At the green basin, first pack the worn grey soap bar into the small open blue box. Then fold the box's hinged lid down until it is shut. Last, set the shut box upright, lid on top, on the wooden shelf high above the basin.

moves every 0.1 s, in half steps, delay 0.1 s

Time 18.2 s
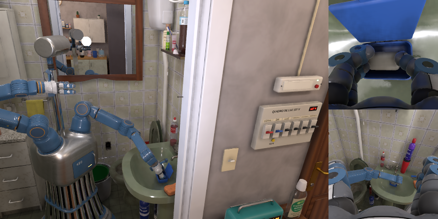C522 R374582532583507556556496417115t500428616i515570617m485570617e257606502 L505741560545584530529518406035t500529616i515478617m484466618e437679606

L500500500
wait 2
Lt500500499i500497500m500503499
Lt500505500i500491501m500501499
Lt500507500i500488500m500499499
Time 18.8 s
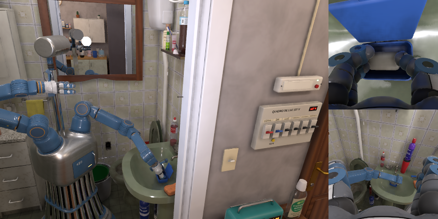C522 R374582532583507556556496417115t500428616i515570617m485570617e257606502 L505741560546584530529518406036t500530615i515477617m484466618e437679606

Lt500507501i500489501
Li500493500
hold
Lt500501500
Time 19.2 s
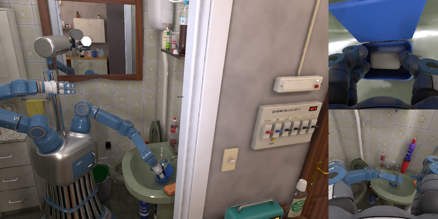C522 R374582532583507556556496417115t500428616i515570617m485570617e257606502 L505741560546584530529518406048t500536616i515466617m484465617e437679606

hold
hold
L496490498504510502500t500501500i500499500m500499500
L492480499508522503500t500503500i500497500m500497500
L490472497513532507500
